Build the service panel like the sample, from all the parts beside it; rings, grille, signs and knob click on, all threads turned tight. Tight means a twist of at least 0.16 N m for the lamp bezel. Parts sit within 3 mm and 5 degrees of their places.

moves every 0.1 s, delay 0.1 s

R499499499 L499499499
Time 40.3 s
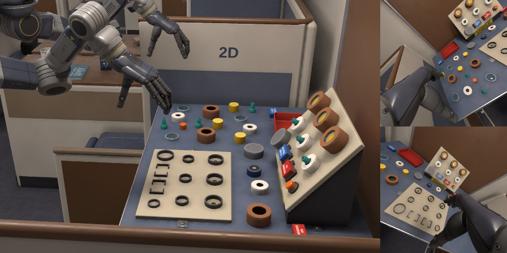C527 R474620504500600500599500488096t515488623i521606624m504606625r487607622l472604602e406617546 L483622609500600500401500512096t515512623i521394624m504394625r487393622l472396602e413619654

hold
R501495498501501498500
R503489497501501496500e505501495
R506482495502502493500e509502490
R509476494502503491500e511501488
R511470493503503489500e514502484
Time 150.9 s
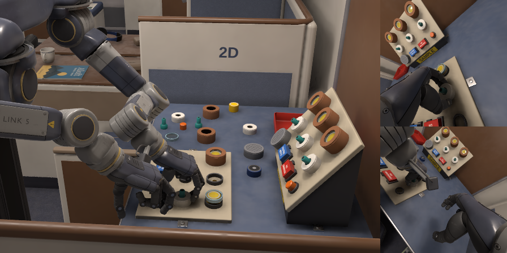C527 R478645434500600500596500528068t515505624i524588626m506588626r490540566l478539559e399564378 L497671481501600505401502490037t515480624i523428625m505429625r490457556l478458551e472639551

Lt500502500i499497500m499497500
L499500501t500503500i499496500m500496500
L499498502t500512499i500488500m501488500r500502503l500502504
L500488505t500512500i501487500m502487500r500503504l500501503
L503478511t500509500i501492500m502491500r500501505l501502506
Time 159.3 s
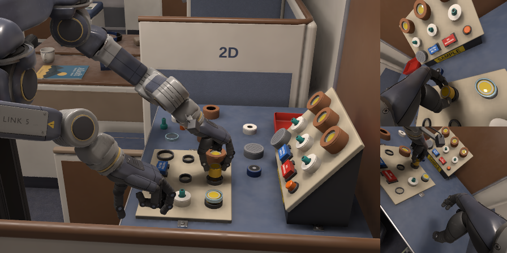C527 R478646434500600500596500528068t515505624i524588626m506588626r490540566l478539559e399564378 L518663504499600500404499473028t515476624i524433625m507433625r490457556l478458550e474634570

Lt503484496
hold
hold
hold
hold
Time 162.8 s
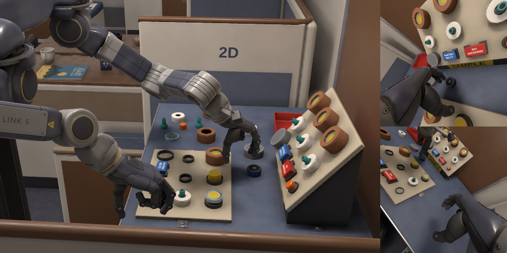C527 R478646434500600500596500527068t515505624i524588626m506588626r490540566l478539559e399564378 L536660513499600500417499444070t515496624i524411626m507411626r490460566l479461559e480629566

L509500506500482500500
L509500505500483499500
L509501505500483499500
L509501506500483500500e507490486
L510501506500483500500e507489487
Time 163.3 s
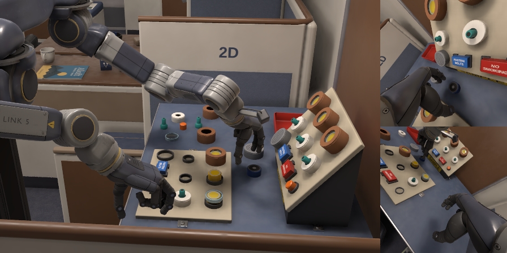C527 R478646434500600500596500527068t515505624i524588626m506588626r490540566l478539559e399564378 L541661515500600500439500420070t515496624i524411626m507411626r490460566l479461559e483627558

L510504506500486500500
L509506506500490500500
L505507504500495500500
L501506502
L499504501
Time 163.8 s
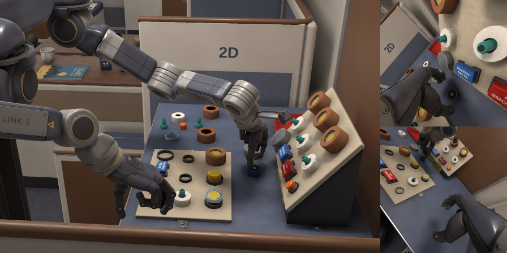C527 R478646434500600500596500527068t515505624i524588626m506588626r490540566l478539559e399564378 L546663518499600500459500409070t515496624i524411626m507411626r490460566l479461559e485623552

hold
hold
hold
L499507501t500491500i500507500m500508500
L499515501t500487500i500511500m500512500
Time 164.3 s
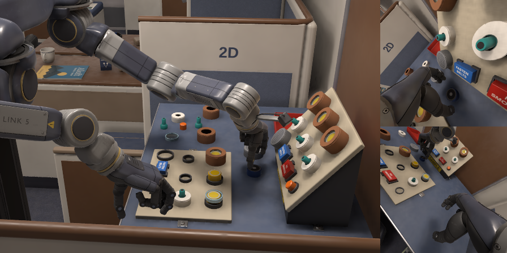C527 R478646434500600500596500528068t515505624i524588626m506588626r490540566l478539559e399564378 L546665518499600500459500409070t515496624i524411626m507411626r490460566l479461559e485623552

L499517501t500488500i500511500m500512500
L499515501t500489500i500512500m500513500
L499510501t500490500i500511500m500506500
L499505501i500506500m500506500
Lt500502500i500504500m500501500
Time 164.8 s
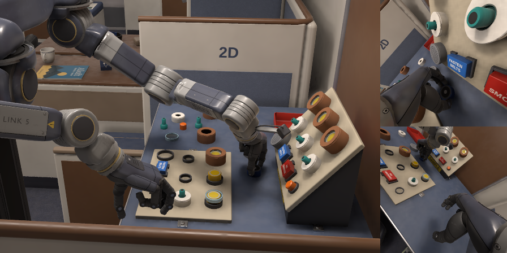C527 R478646434500600500596500527068t515505624i524588626m506588626r490540566l478539559e399564378 L546672518499600500459500409036t515479624i524429626m507428626r490460566l479461559e483626551

Lt501497499i499503499m500505498
Lt501490497i499506498m499507497r500500497l500500498
Lt502483496i499507498m499509497
L499500501m500507498l501500497
L499498501t501483497i499508499m500508498r500500497l501499497
L498489501
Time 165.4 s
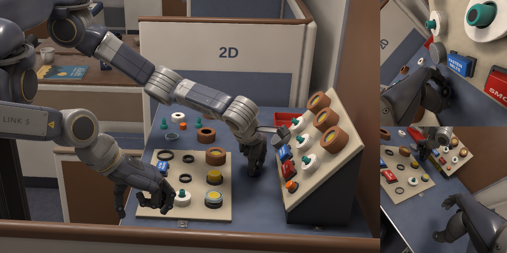C527 R478646434500600500596500527068t515505624i524588626m506588626r490540566l478539559e399564378 L546673518499600500459500409033t515478624i524431625m506430625r490460563l479461557e483626551

L497480502i499508498r500500497l500500498
L494476503500507499500r500500497l500500498
L489477504500514500500e499501521
L485482505500517500500r500499497l500499498e497503525
L484487506500518500500
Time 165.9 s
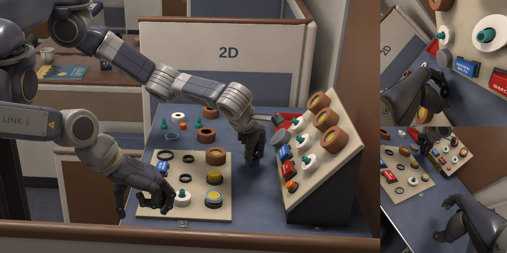C527 R478646434500600500596500527068t515505624i524588626m506588626r490540566l478539559e399564378 L544663518500600500449500414033t515478624i524431625m506430625r491460559l479460554e483626557

L483491506500519500500
L483493505500519500500t500484496r499499499l500499499
L483495505500519501500
L483497506500519501500
L483498506500519500500r500499499l500499499
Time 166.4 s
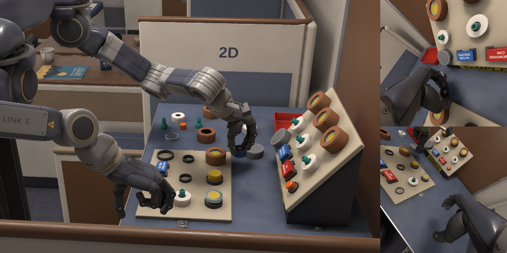C527 R478646434500600500596500527068t515505624i524588626m506588626r490540566l478539559e399564378 L535659521500600500422500437033t514478624i524431625m506430625r490458557l478459552e478630570

L483499506500518500500e486505523
L483499506500518500500e485504523
L482500505499519500500e483505522
L482500505499519500500
L482499506500518501500
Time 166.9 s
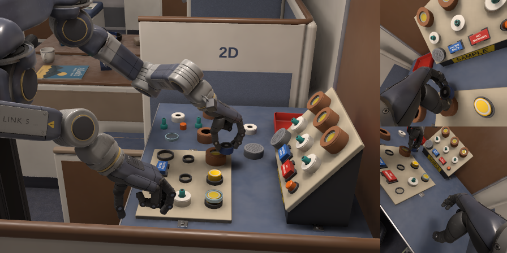C527 R478646434500600500596500527068t515505624i524588626m506588626r490540566l478539559e399564378 L526658524500600500405500468033t514478624i524431625m506430625r490457556l478458551e469634582

L481499506500518500500
L479500507500518500500
L472500509500516500500e474504521
L465499511500512500500e470504520
L456500513500506500500e464507517
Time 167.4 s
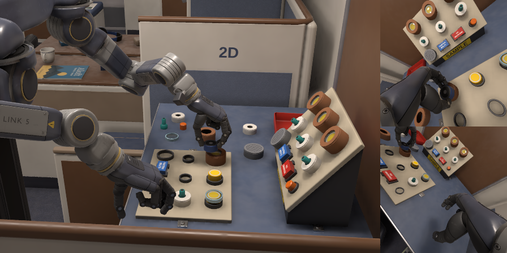C527 R478646434500600500596500527068t515505624i524588626m506588626r490540566l478539559e399564378 L514658527500600500400500502033t514478624i524431625m506430625r490457556l478458551e457637594

L450501515500502501500e460507516
L449503515e459502517
L453506514e461495520
L466510510
L480513507
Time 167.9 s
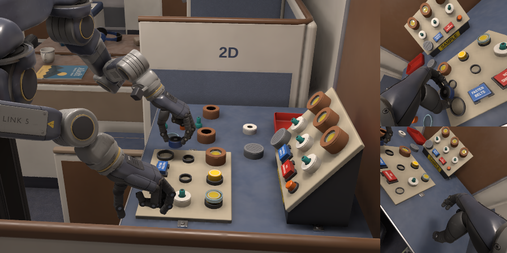C527 R478645434500600500596500528068t515505624i524588626m506588626r490540566l478539559e399564378 L489660534500600500400500508033t514478624i524431625m506430625r490457556l478458551e435638604

L491513504
L497510501
L499505501
hold
hold
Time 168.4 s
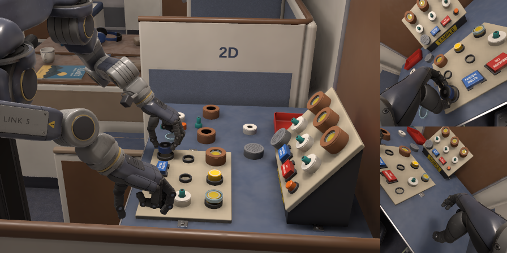C527 R478646434500600500596500527068t515505624i524588626m506588626r490540566l478539559e399565378 L484665536499600500400499507033t514478624i524431625m506430625r490457556l478458551e429635608

L499499500
Lt502484497
L499502499
L499505498
L499507499
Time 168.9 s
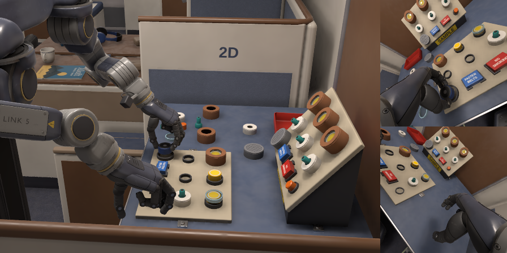C527 R478646435500600500596500528068t515505624i524588626m506588626r490540566l478539559e399565378 L484666536499600500400499507033t515478624i524431625m506430625r490457556l478458551e429635608

L499508500
L499507501
L499506501
hold
hold
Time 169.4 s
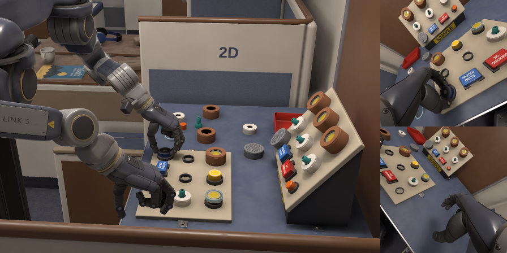C527 R478645435500600500596500527068t515505624i524588626m506588626r490540566l478539559e399564378 L484669535499600500400499507033t515478624i524431625m506431625r490457556l478458551e428634609

Lt501487497i499506499m500506498
Lt500496500i500502500m500502500
Lt500501500i500499500m500499500
Lt500502500i500498500m500498500
Lt500503500i500496500m500496500
L500498501t500504500i500495500m500495500
L501487504500501500500t500506500i500492500m500490500r500500503l501502502
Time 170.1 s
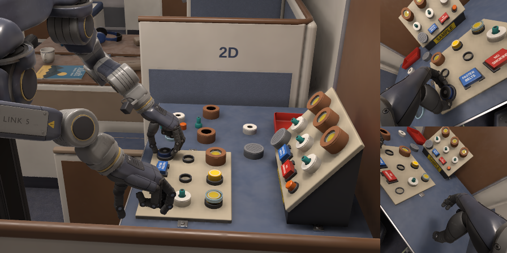C527 R478646434500600500596500527068t515505624i524588626m506588626r490540566l478539559e399565378 L484669535499600500400499507037t514481624i524429625m506429625r490457556l478458551e428634609

L503477510500503499500t501504500r500501504l500501503
L510477524500509500500m500496500r500502507l501502506
L516483538500514500500r500501504l500501503
L519491544500517500500r500500504l501502503
L518497544500518500500t500499500r500500502l500501503
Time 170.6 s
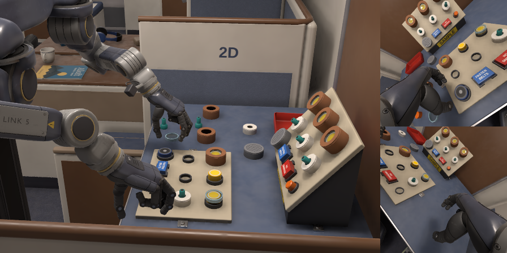C527 R478646434500600500596500528068t515505624i524588626m506588626r490540566l478539559e399564378 L489661545499600501402499520051t515486625i524421625m506420625r490459562l479460556e424624617

L518499543499519500500r500500502
L518499542499519500500r500500502e488454514
L519499542499518500500r500500502l500500501e495464509
L519499542500518500500r500501501e500479505
L519499543500518499500r500501501e503495501
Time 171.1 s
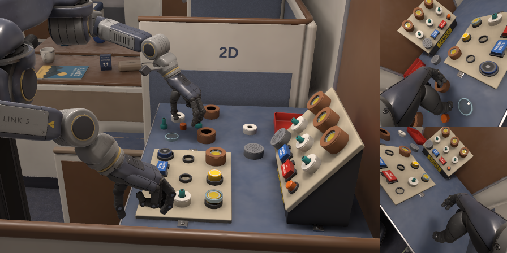C527 R478646435500600500596500527068t515505624i524588626m506588626r490540566l478539559e399564378 L499660569499600501414499552050t515486625i524421625m506420625r490459565l478461559e415598628

L518499541499516499500e506506499
L514499532499510500500
L509500521500505500500
L504504510
L500506503
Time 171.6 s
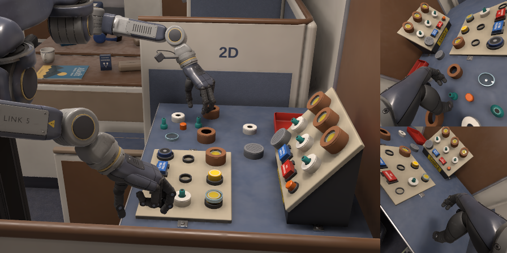C527 R478645435500600500596500528068t515505624i524588626m506588626r490540566l478539559e399565378 L509660589500600500428500570050t515486625i524421625m506420625r490460566l478461559e418599628

L498504500
hold
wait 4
L499499499
hold
L499500499
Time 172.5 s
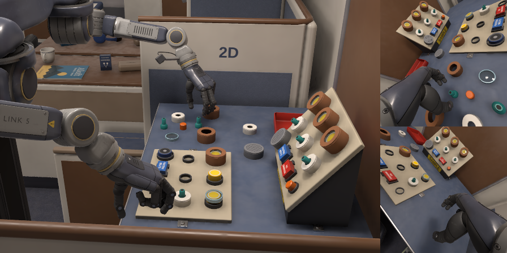C527 R478645435500600500596500527068t515505624i524588626m506588626r490540566l478539559e399565378 L509661589500600500428499570050t515486625i524421625m506420625r490460566l478461559e418600627

hold
hold
L499507499t500496500i499504500m500504500
L499515499t500488500i499512500m500511500
L499517500i500512500m500511500e501506499
L499514500t500488500i500512500m500511500e502505499
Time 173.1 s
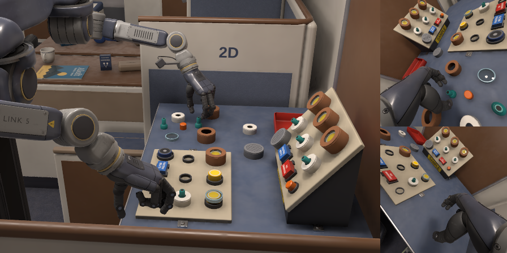C527 R478645435500600500596500527068t515505624i524588626m506588626r490540566l478539559e399565378 L509666589500600500428499570037t515479625i523428625m506427625r490460566l478461559e418602627

L500509500t500489500i500512500m500512500
L499505500t500489500i500507500m500511500
L499502500t500496499i500502500m500502500r500500499
Lt500498500i500503500m500502500r500499500
Lt500498499i500502500
